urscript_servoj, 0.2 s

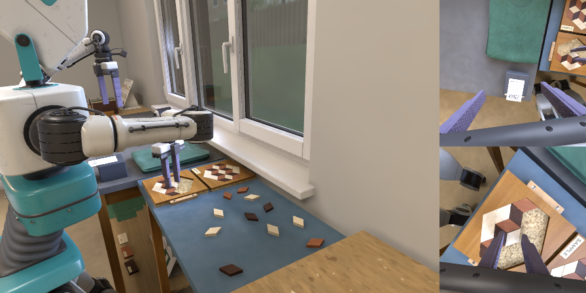R joints 82 10 -93 87 -97 85 -25, 439 14 30, 0 0 -100, 97 22 0, 40. L joints 126 63 -96 99 -68 113 -140, 400 347 316, 0 0 -100, 0 -100 0, 128. Torso joints 333. Base. Camera -97 -848 505, 64 69 -33, 72 -69 -6
servoj([1.4398, 0.1686, -1.6222, 1.5135, -1.6911, 1.4898, -0.4448]) # right
rq_move(176) # right
servoj([2.2074, 1.0988, -1.6734, 1.7334, -1.1922, 1.9766, -2.4436]) # left
rq_move(0) # left
set_torso([0.333])
set_base([0.000, 0.000, 0.0000])

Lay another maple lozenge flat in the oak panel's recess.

servoj([1.4409, 0.1687, -1.6232, 1.5158, -1.6937, 1.4893, -0.4422]) # right
set_base([0.000, 0.000, 0.0002])
